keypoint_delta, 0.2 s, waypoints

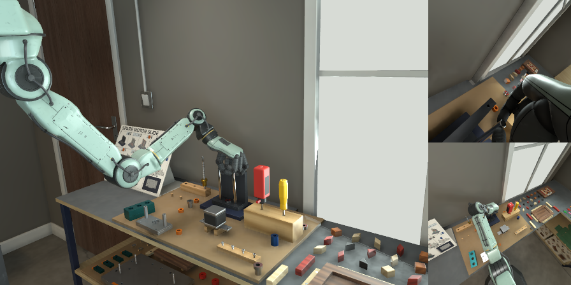R 49 483 1301, 7 100 -3, 91 -7 -42, 2, tips 22 40 128, 24 69 131, 8 54 76, -13 51 67. Base. Camera 641, -1 26 97, 100 6 0

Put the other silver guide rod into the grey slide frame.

R501499500491502504508500496t500494501i499508499m500499508r500498507
